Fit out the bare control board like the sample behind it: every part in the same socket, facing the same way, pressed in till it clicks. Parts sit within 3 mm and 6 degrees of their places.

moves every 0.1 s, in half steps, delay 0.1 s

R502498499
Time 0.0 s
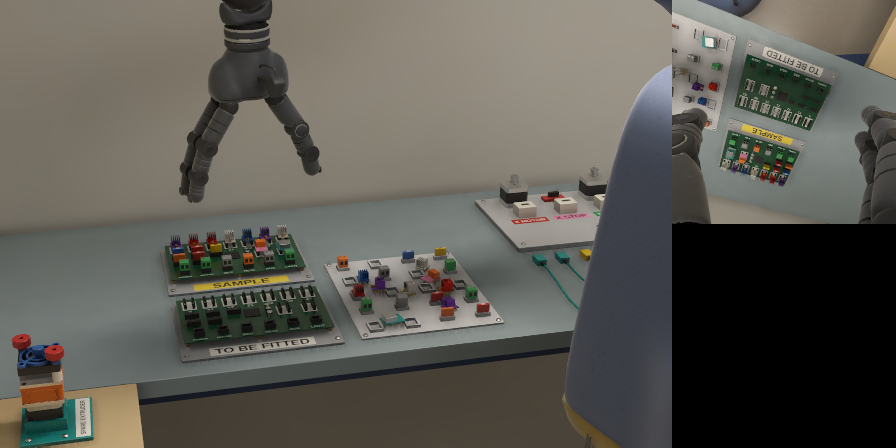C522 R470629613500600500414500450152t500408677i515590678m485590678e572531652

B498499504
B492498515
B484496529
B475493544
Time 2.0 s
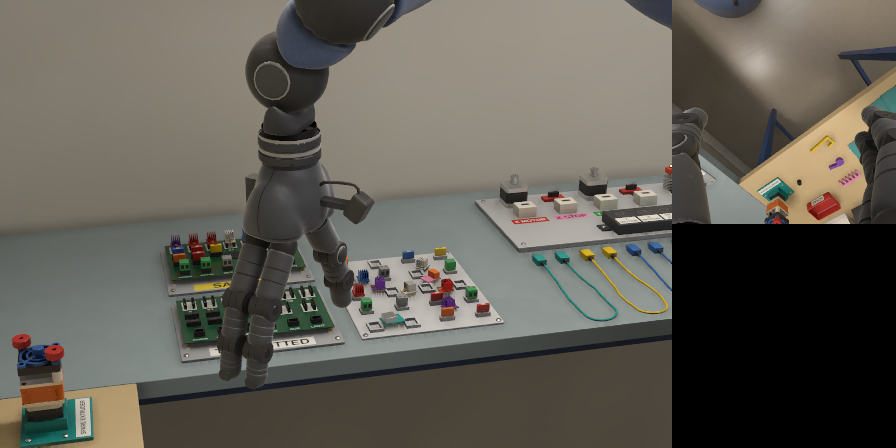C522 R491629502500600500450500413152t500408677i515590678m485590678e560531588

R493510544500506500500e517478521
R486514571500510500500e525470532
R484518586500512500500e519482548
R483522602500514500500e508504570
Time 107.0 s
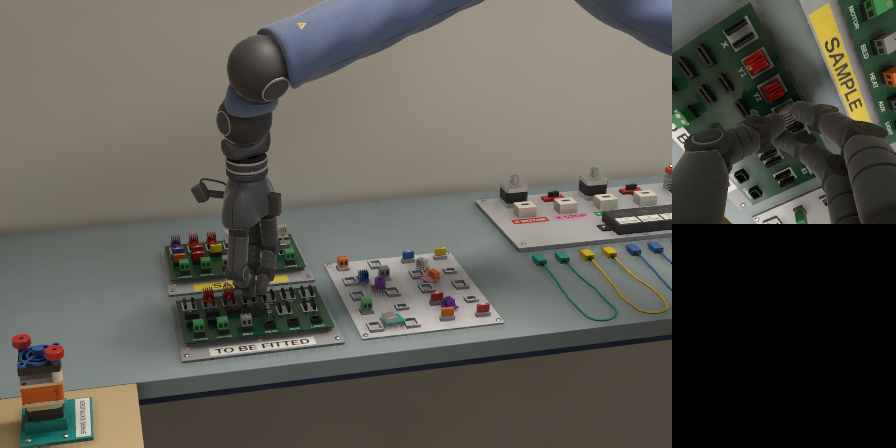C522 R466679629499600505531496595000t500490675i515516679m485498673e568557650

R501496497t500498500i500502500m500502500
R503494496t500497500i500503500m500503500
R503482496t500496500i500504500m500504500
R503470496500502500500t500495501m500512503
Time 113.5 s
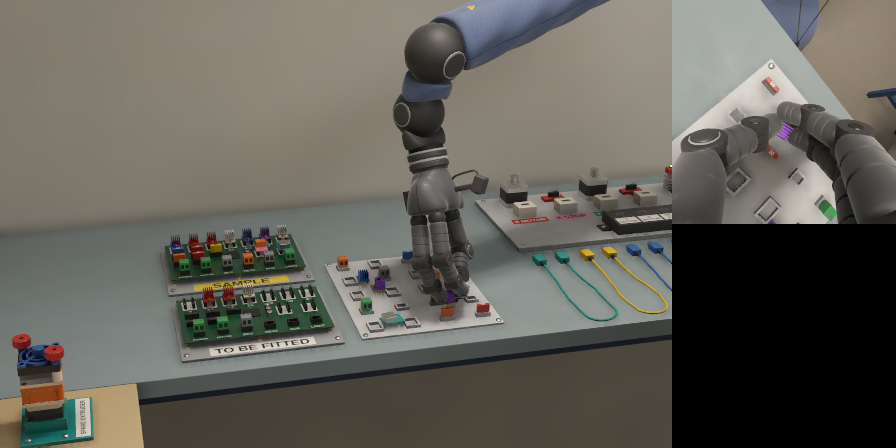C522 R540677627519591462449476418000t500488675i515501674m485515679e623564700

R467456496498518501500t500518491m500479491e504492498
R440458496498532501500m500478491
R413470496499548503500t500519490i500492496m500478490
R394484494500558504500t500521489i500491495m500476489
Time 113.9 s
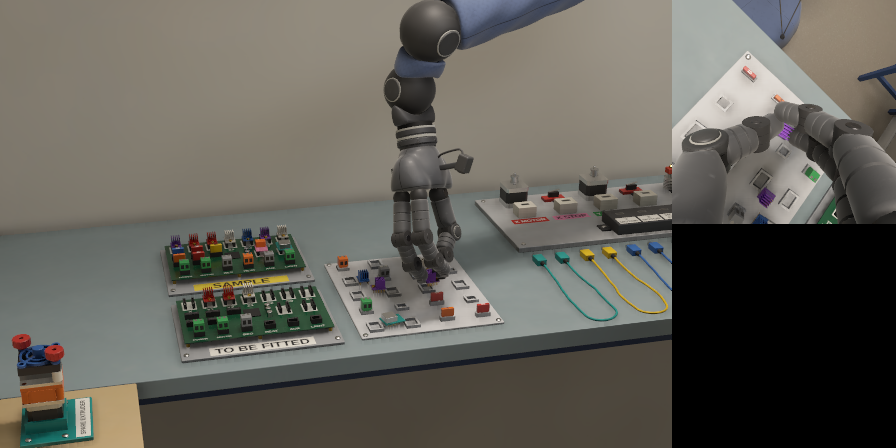C522 R529669626509590458432475431000t500489675i515500674m485515679e623565700

R383494493498564505500t500524487i500489493m500473487e483544506
R380496492498566505500t500527485i500486492m500471486e477542503
R380498492501568506500t500528484i500486492m500470485e473542500
R382498491502568508500e465538493
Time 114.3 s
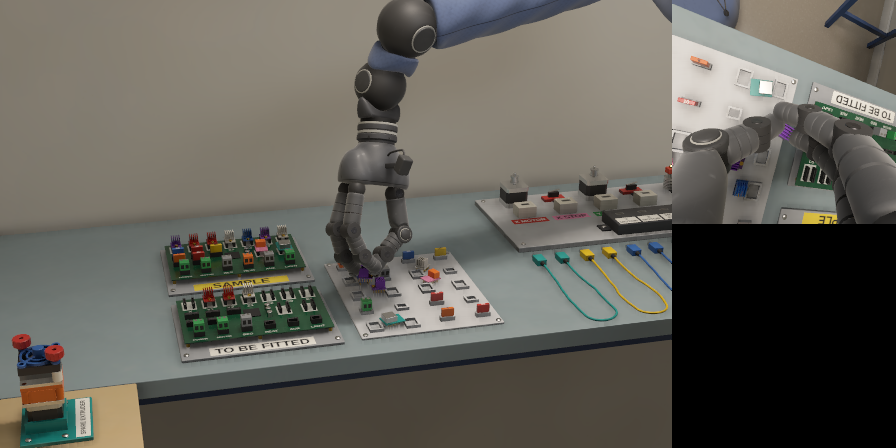C522 R503668626487590458409473469000t500490675i515499673m485515679e617572699

R381498490502568508500m500469484e454532485
R378498489502568508500e443524475
R378498489504568507500
R378500489505568506500
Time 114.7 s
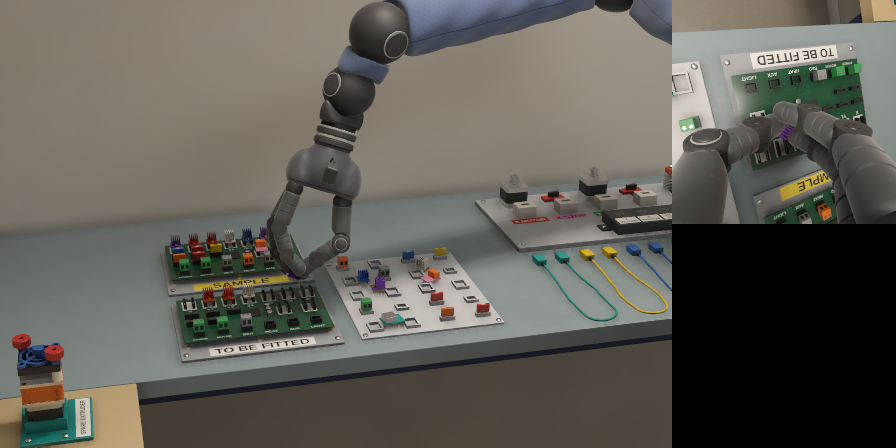C522 R477669624467590471406470514000t500490675i515498673m485515679e604577694

R381498490505566506500
R383500489505564506500e409508433
R392506489505560506500e411506428
R407510488504552504500
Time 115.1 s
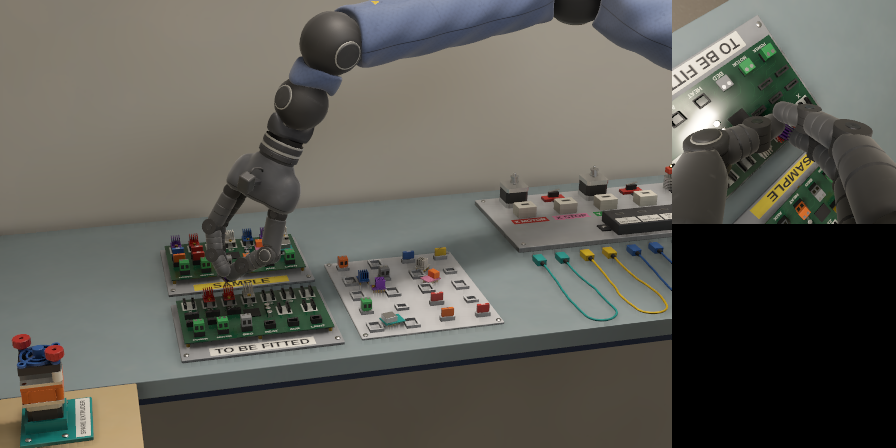C522 R452669623456589490422468553000t500490675i515498673m485515679e586578680

R437520493506538504500e437536449
R462526496506522504500e457556472
R483524497504510503500e478556491
R495514498501504502500e491540500
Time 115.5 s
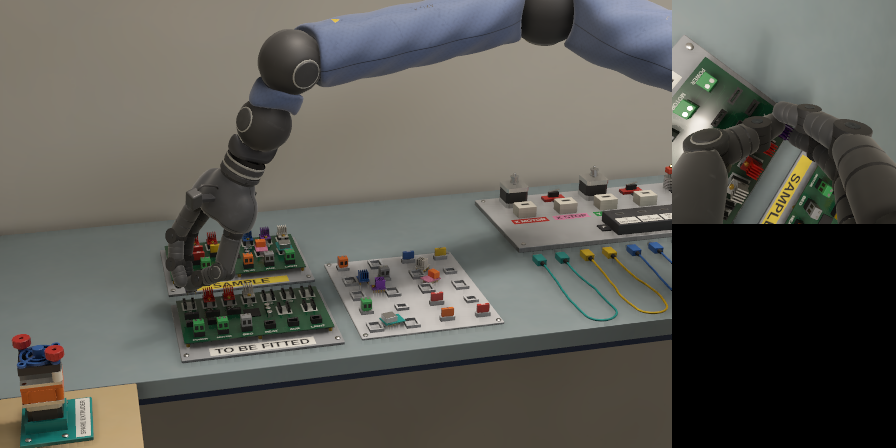C522 R443674623454589501434465566000t500490675i515498673m485515679e577586673

hold
Rt500527485m500468484
hold
hold
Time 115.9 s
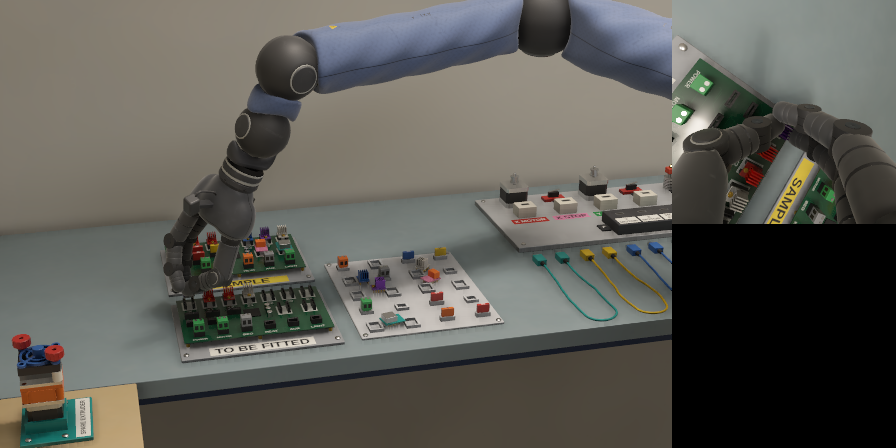C522 R442675623454589501434465567000t500489675i515498673m485515679e577588673

R501500497e502518504
R503502496499502503500e502534508
R504506498e502534508
R500506500e500530504
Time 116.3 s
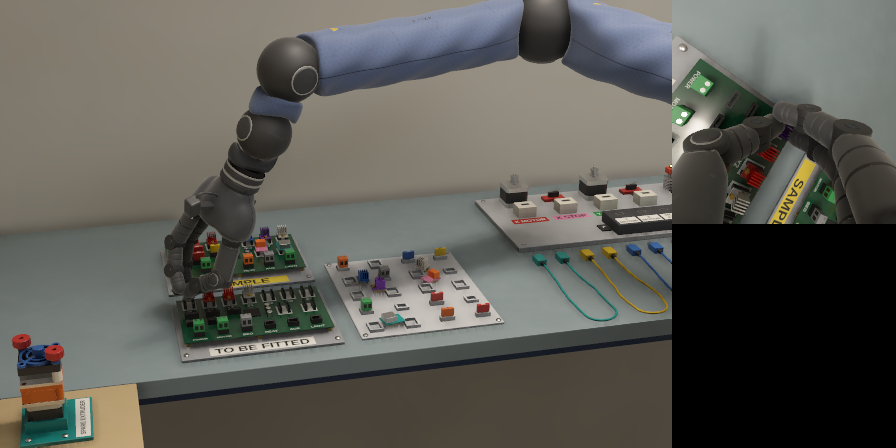C522 R443676623453588501435465567000t500489675i515498673m485515679e577592675

R500506500e502524504
R500506500498500501500
R500508500496500500500
R500512500495500498500
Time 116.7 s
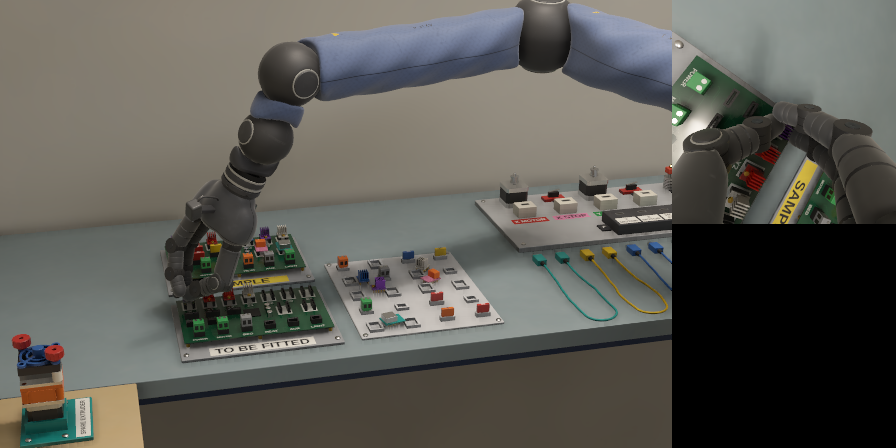C522 R442677623453588499435466568000t500490675i515498673m485515679e578595676

R501510497495500498500
R501508497
Rt500525486m500467483
hold
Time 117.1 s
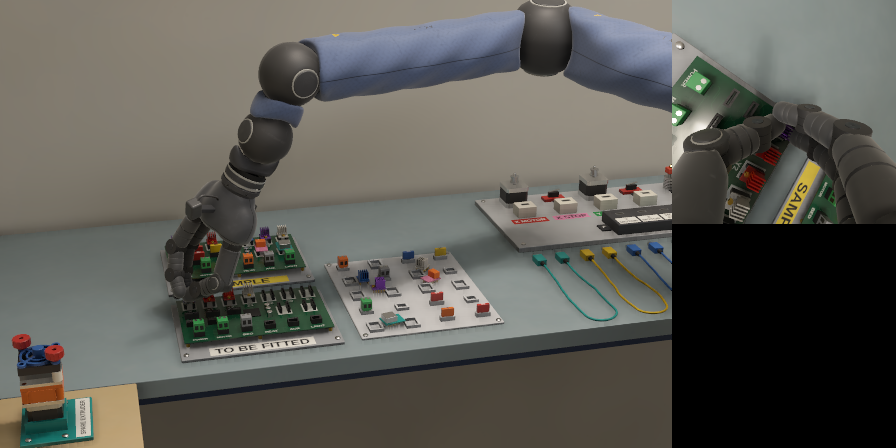C522 R442678623453588497435467569000t500490675i515498673m485515679e578596676

R501508497
R501510497499500498500
R501514497496500497500
R501516497495500498500
R501516497495500498500
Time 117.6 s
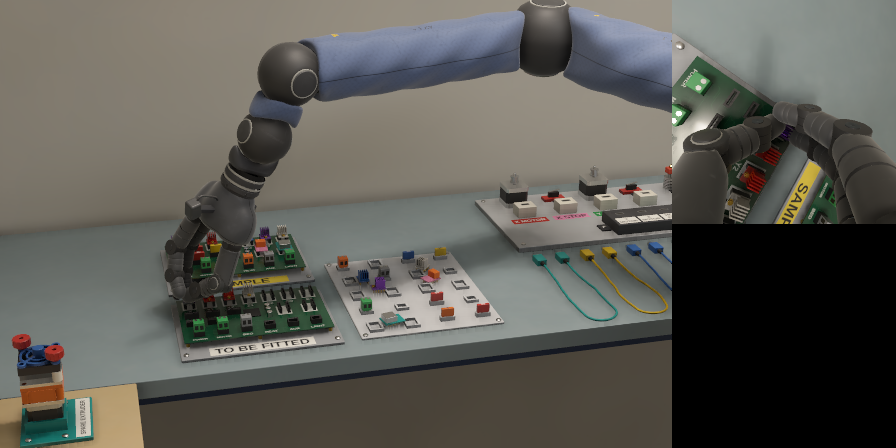C522 R442678623454589496435469569000t500490675i515498673m485516679e578597676

R501516497t500528483m500470486
R501516497
hold
hold
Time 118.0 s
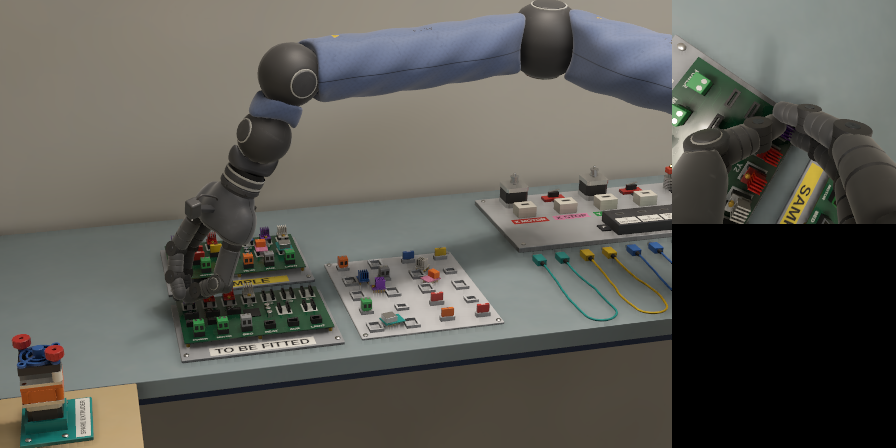C522 R443679623454589495435470570000t500491674i515498673m485517679e578598677

R501504497t500514493i500493496m500484494
R501496497t500499500i500499500m500499500
R501494497t500499500i500501500m500501500
R501492497t500498500i500502500m500502500
R501482497t500497500i500504500m500504500
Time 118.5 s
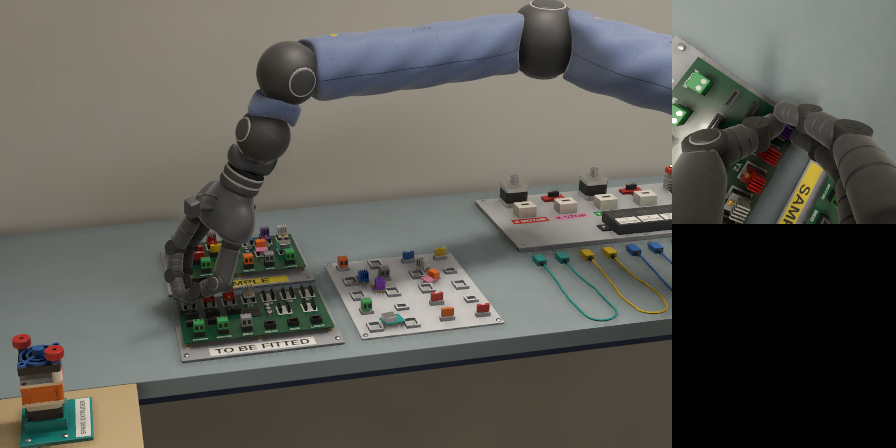C522 R442678623455589495435471570000t500488675i515500674m485518679e578597677

R504470498500498500500t500499499i500504500
R513462503499488498500e507478505
R525464510500476496500t500497501i500510503m500498500
R544470521502460490500t500496502i500512504m500497499
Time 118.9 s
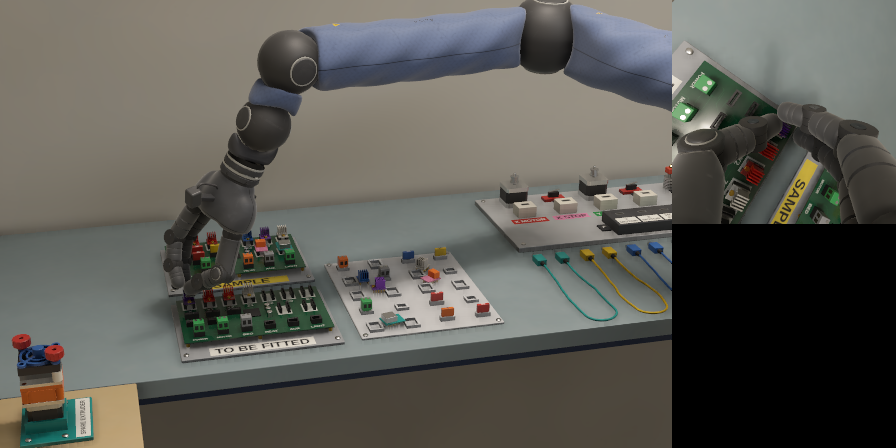C522 R444673624456589492430471566003t500487674i515503673m485521679e581593678

R560480526505444487500t500495502i500511503
R571488532506430486500i500507502m500498499e524470517
R579494534508422485500i500504501e521462512
R583494537511420486500t500498501i500503501
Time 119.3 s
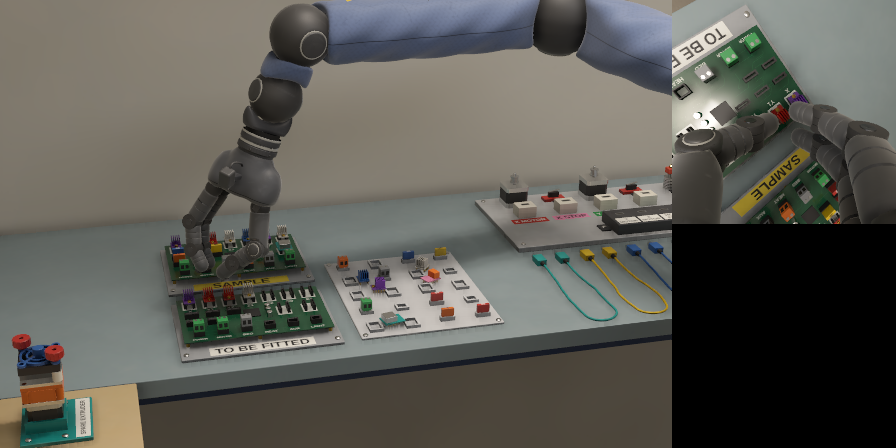C522 R457670630469593480408476530012t500482676i515515677m485518678e587586683

R585496536513420487500
R584498534517420489500
R583498533518420491500e503446487
R586498534519418493500
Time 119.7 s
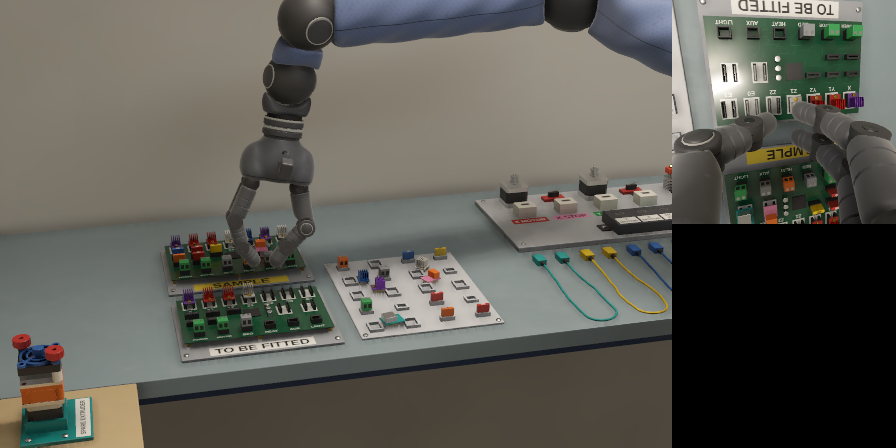C522 R475669638489597478405483472015t500481677i515517678m485518678e591576684

R586496534518420496500
R586496534519420497500
R583498533520422499500e532450506
R576502527516430501500e537436502
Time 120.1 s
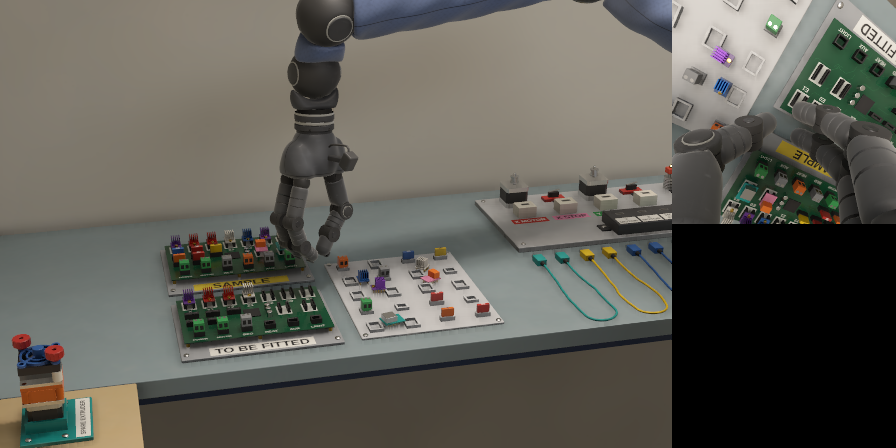C522 R493669646500599488436491423015t500481677i515518678m485518678e598566686

R565506524513442503500e538444504
R548514516510456502500e528472506
R531520509505472502500e516498510
R515518504503486501500
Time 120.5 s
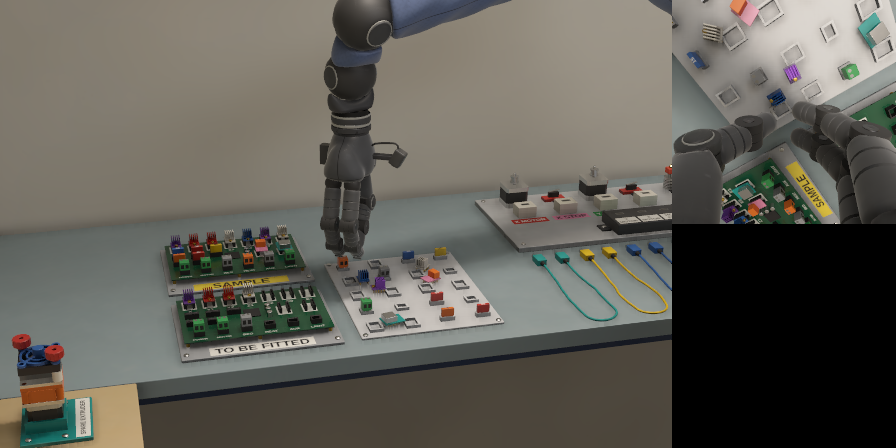C522 R505672650501600497470497404015t500481677i515518678m485518678e605558687

R504510500
hold
hold
hold
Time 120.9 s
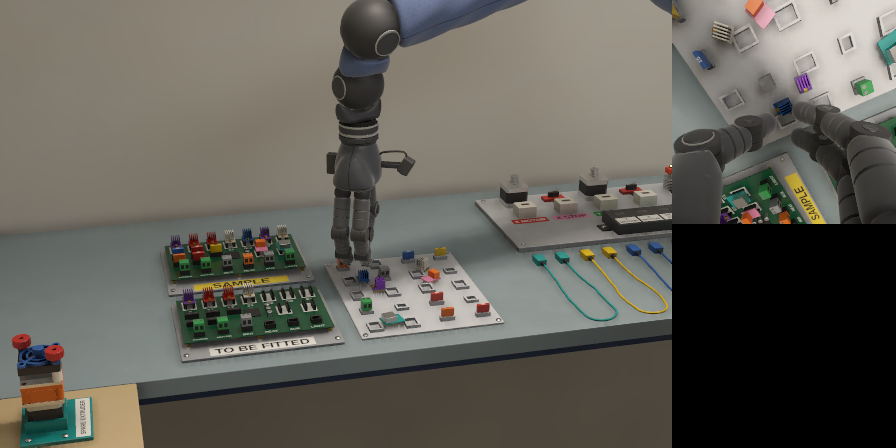C522 R506674651500600498474498404015t500481677i515518678m485518678e605558688

R501506497
R500516496498502501500
R500522496
R499522498
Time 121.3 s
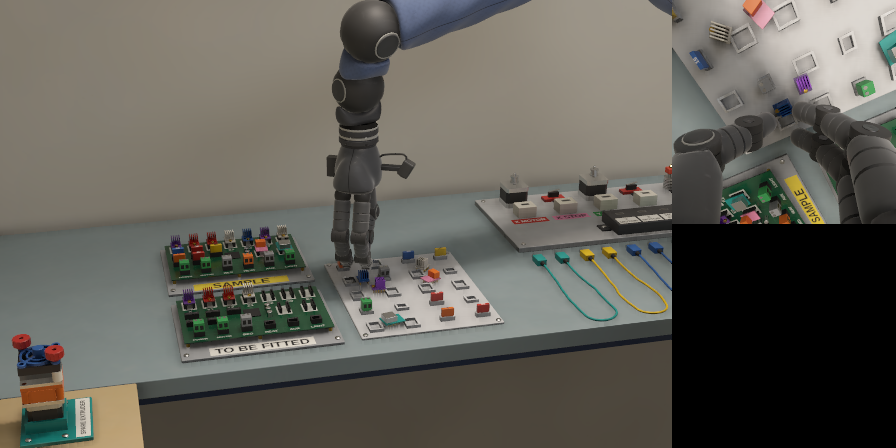C522 R506677651500600497473497404015t500481677i515518678m485518678e605561688

R501518497
R501514497
R501510497
R501506497
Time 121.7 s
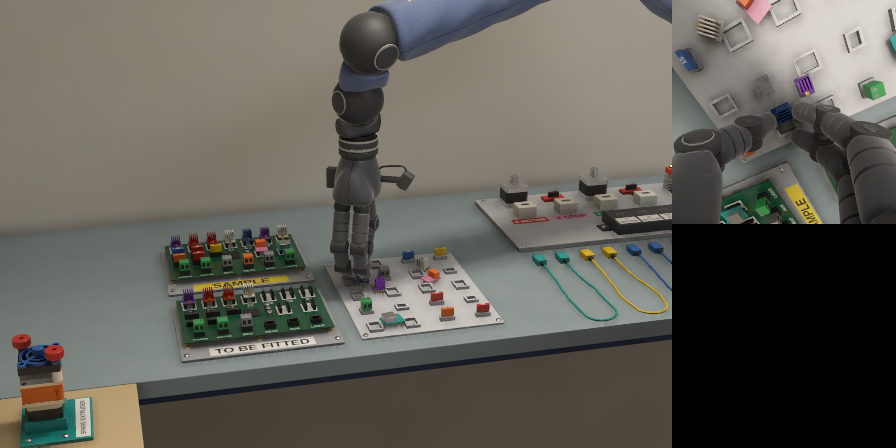C522 R506681651500600497473497404015t500481677i515518678m485518678e604563689

hold
hold
Rt500505500i500495500m500495500
hold
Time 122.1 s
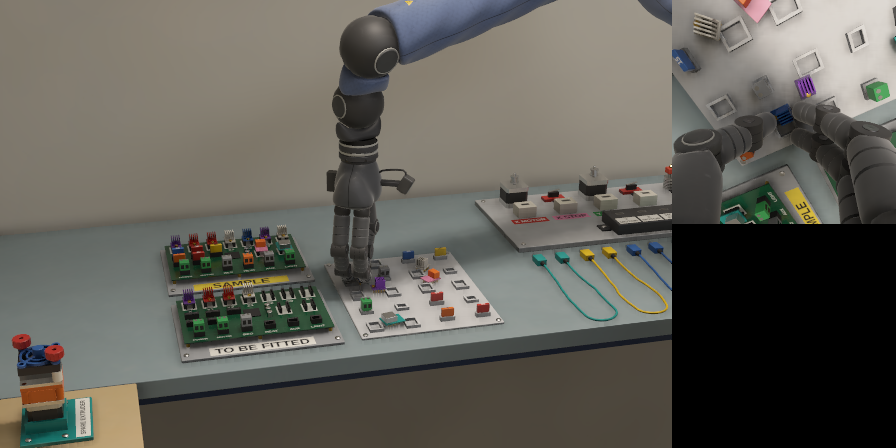C522 R506682651500600497473497404013t500481677i515517678m485517678e604563689

Rt500506500m500495500
Rt500501500i500501500m500495500
Rm500495500
Rt500499499i500500499m500495500
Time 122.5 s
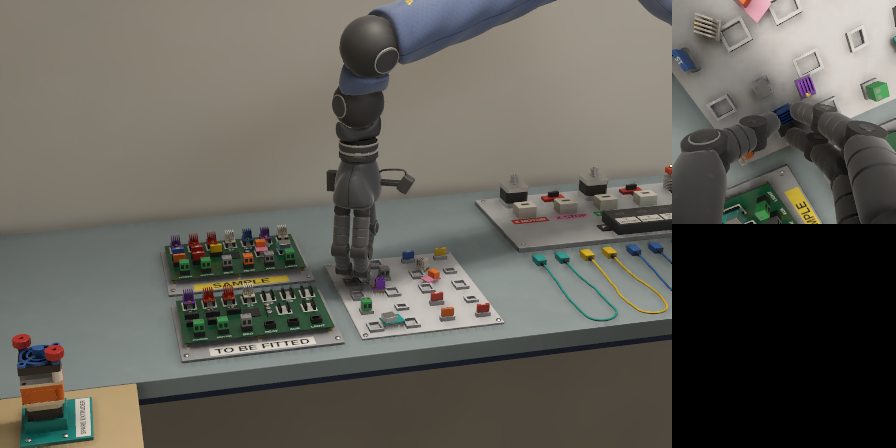C522 R506682651500600497473497404007t500484677i515516678m485511678e604563689

Rt500503499i500497499m500499499
Rt500506498i500495499m500499499
Rt500509497i500493498m500497498
Rt500509497i500493498
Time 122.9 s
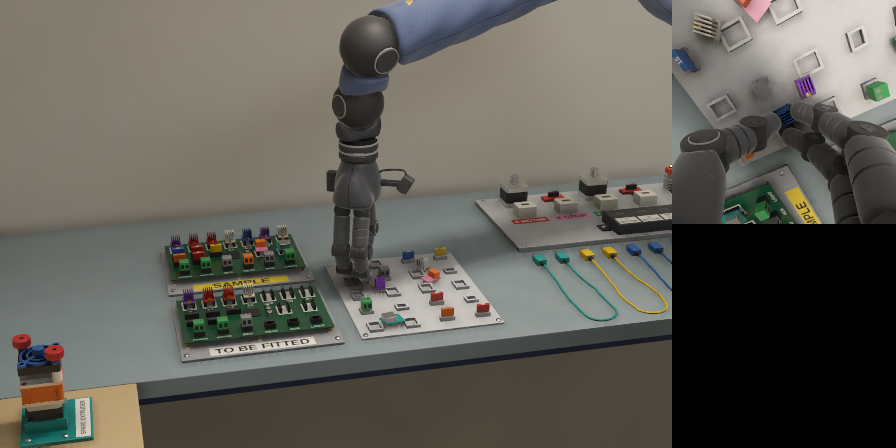C522 R506682651500600497473497404003t500486676i515516678m485508677e604563689

Rt500507497i500492497
Rm500498499
Ri500491497
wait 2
R501486497t500514494i500485494m500494497
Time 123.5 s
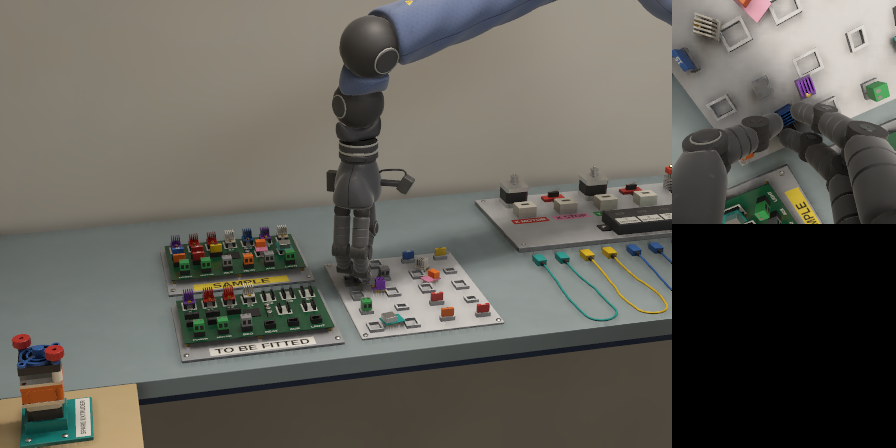C522 R506682651500600497473497404001t500487676i515516678m485505676e604563689

R501472497t500524487i500477489m500486493
R498462496500498500500t500530482i500471486m500482490
R498458496500492500500t500529483m500485492e499478489
R492456493500476500500e493470481
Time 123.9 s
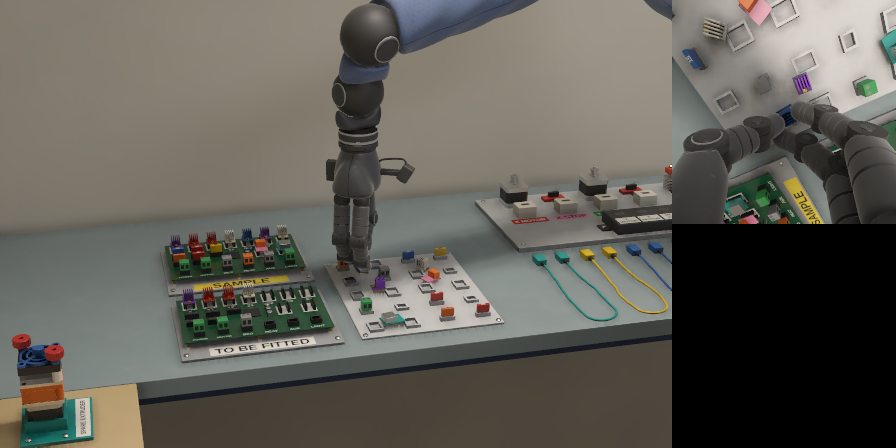C522 R505675651500600496475497403000t500489675i515516678m485499673e605560688

R486456489499458498500t500527485i500472487m500489494
R476468483499440498500t500522489i500476490m500493497
R470482479499424498500t500524487i500474488m500491495
R467492478499416498500t500527484i500471486m500488493e454474451
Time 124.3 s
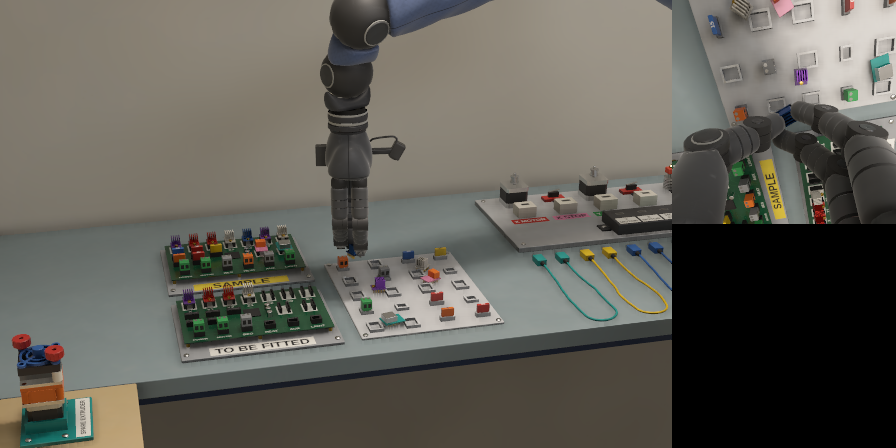C522 R501669648502600496516496401000t500489676i515516678m485499673e600553681

R467494478499412498500t500529483i500470485m500487492e451472446
R467496478499412498500m500487493e450476444
R467498478499412498500e452478443
R467498478499412498500e452478439
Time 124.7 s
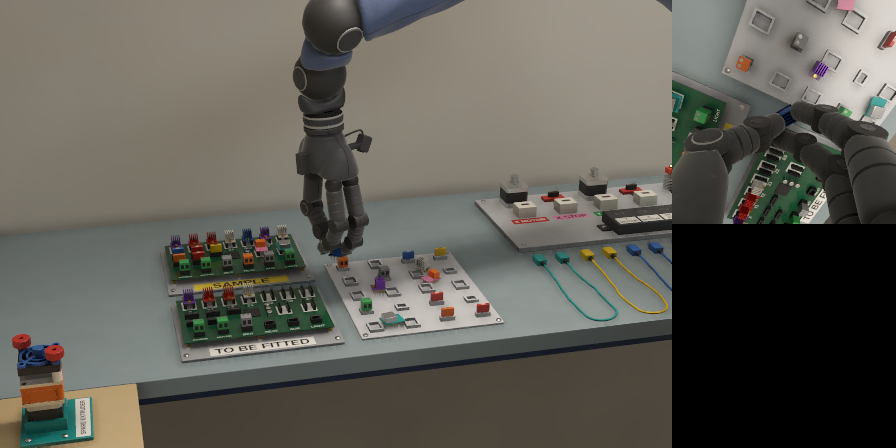C522 R494669644506600498572494431000t500489675i515516678m485498673e591547670

R468498476501412497500
R468496476502412499500
R467494478502410499500e461490448
R467496478502410499500e465510466
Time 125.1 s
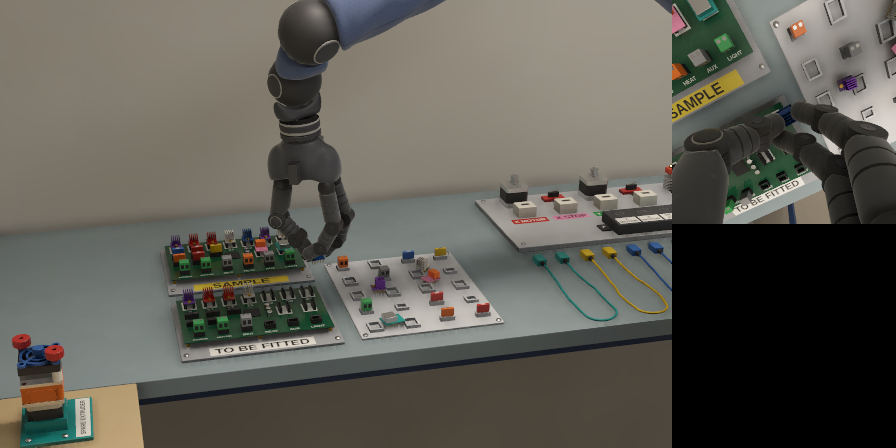C522 R487668640508600503599493488000t500489675i515516678m485498673e582542657

R469500477502412499500e468520476
R469500477502412499500e470514475
R469496477502412499500e475510477
R468496476503412501500e479510479
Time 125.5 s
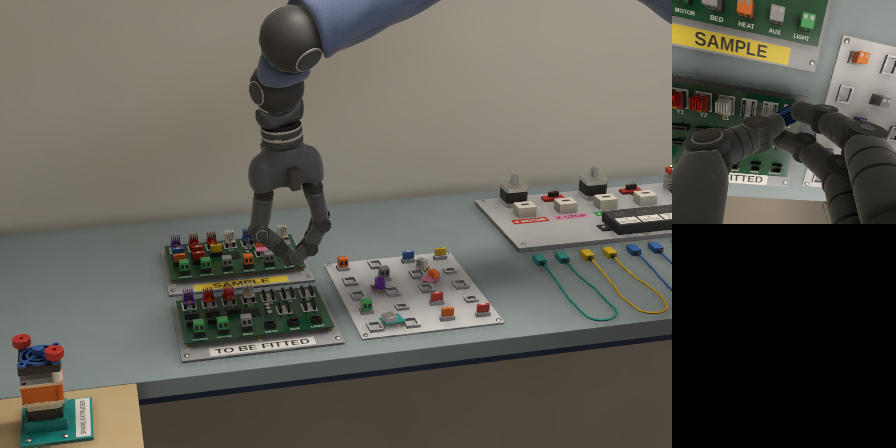C522 R480669636505600509586491550000t500489675i515516678m485498673e577543652

R471500477503414501500e483516488
R472504480503422501500e485514492
R477512485503436501500e487526504
R485522487503454501500e487532509
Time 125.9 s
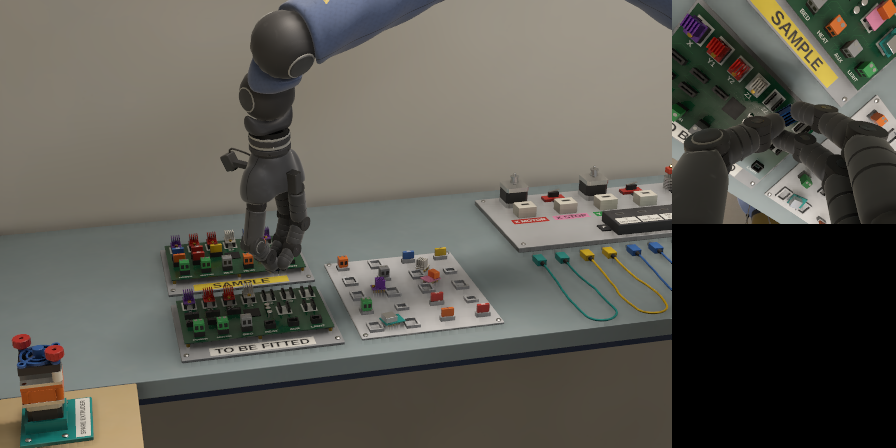C522 R473670632499599512546490588000t500489675i515516678m485498673e574546650

R492528493501472502500
R497520495
R500512496500496500500
hold
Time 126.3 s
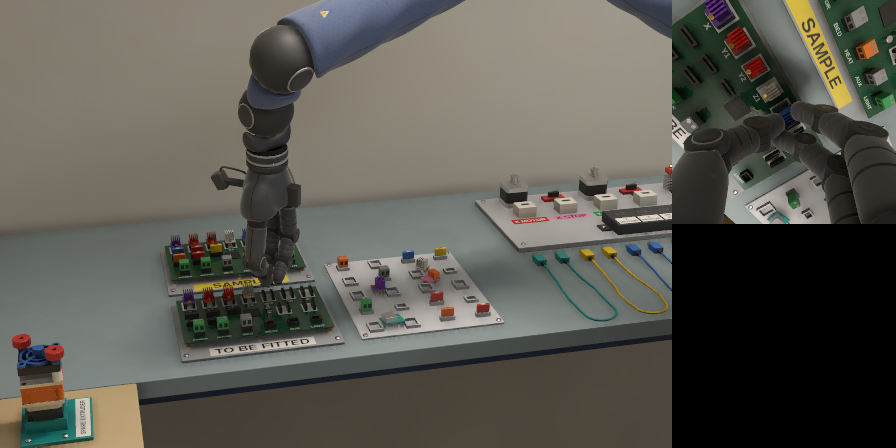C522 R472675631497599512535490593000t500489675i515516678m485498673e573549651

hold
hold
R503500496500498504500
R503504496501498506500
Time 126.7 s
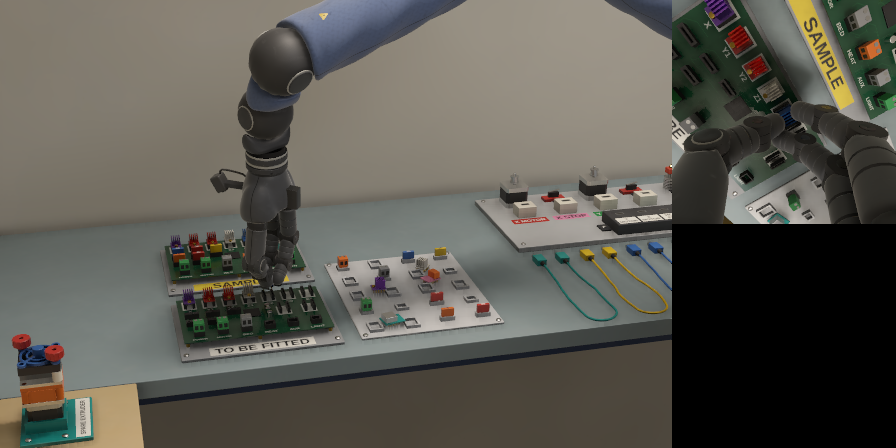C522 R472676631496599512534490594000t500489675i515516678m485498673e573549652

R504506498502498504500t500528484i500469485
R504508498
R504508498
R504508498
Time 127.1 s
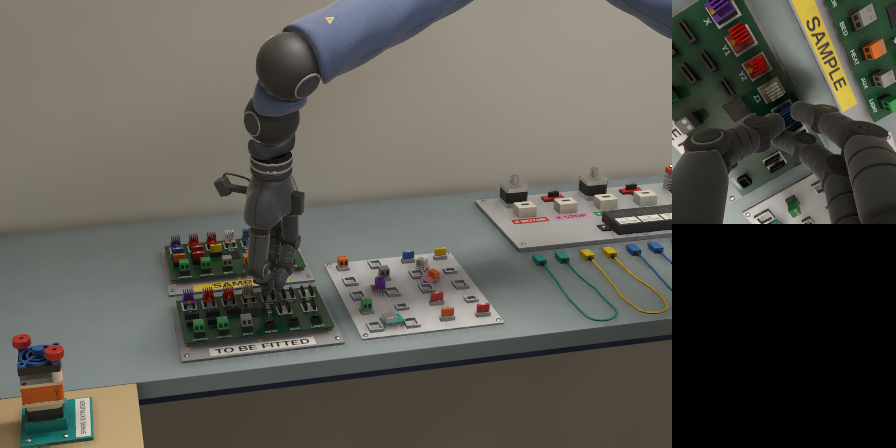C522 R473678631495599513533490594000t500489676i515516678m485498673e574550653

R502510499496500500500
R502514499493500499500
hold
R502510499
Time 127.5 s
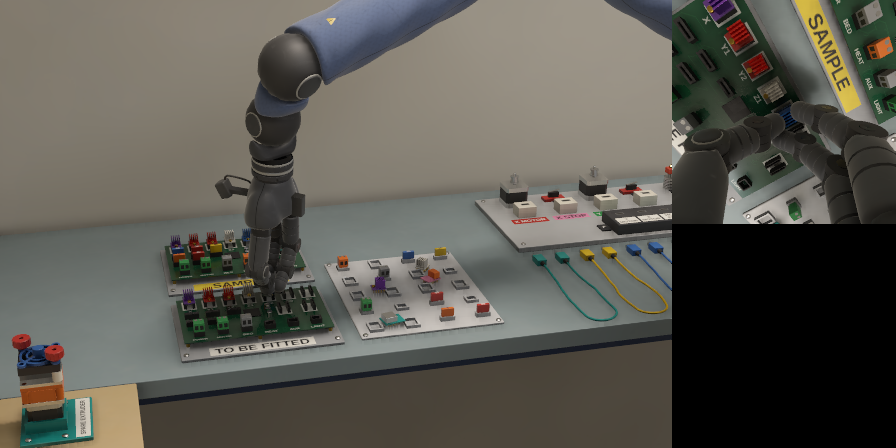C522 R473678631494599509533493594000t500490675i515515678m485498673e574551655

R502510499499500498500
hold
hold
R502514499497500499500
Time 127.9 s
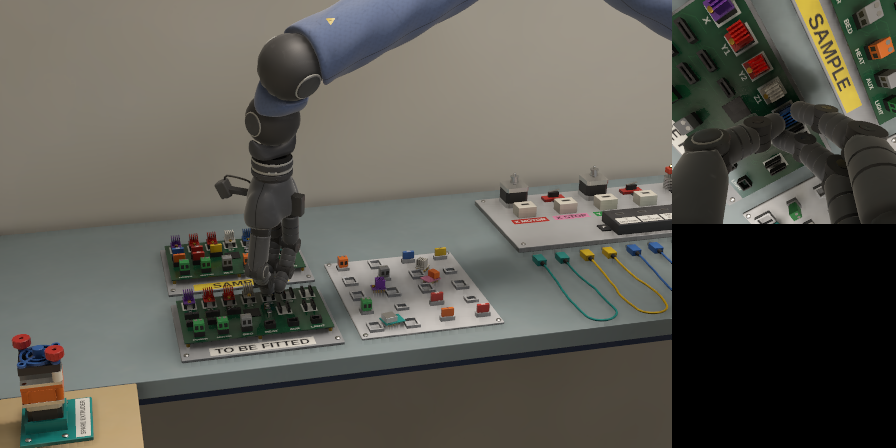C522 R472678631495599509533493594000t500490675i515515678m485498673e574551655

R502516499495500498500
R502518499494500496500
R502518499t500530482i500472487
R504520498496500497500
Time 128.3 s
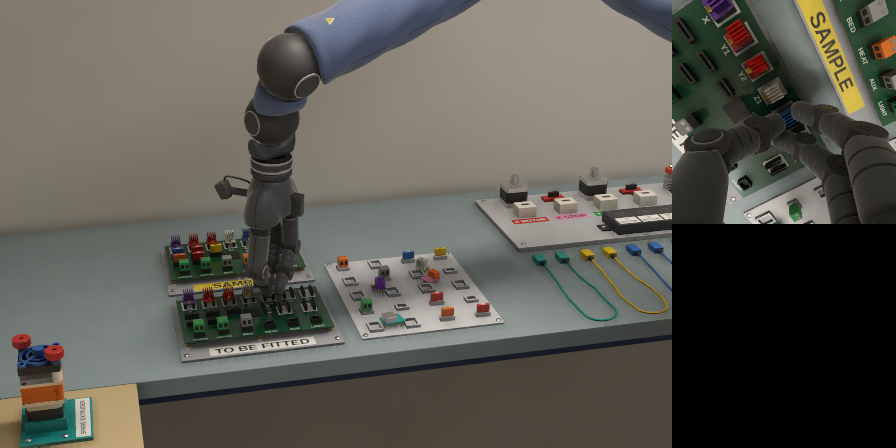C522 R472679631495600506533496594000t500490675i515516678m485498673e575553656

hold
hold
R504506498t500522488i500478491m500491495
R504496498t500508497i500492498m500497499
